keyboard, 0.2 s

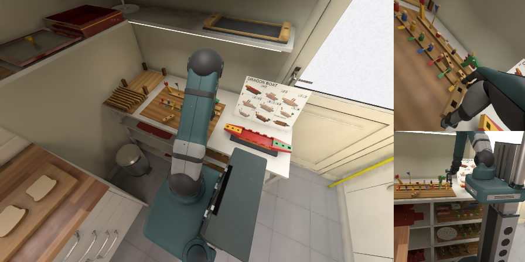R 70 756 609, -1 100 0, 26 0 97, 61, tips 15 -4 124, 15 100 126, 6 44 63. Base. Head -65 55. Camera 1671, 0 82 57, 100 0 0

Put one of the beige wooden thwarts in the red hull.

> d44 r5 s7 e4 l1 x15 index -1 1 0 middle 0 1 0
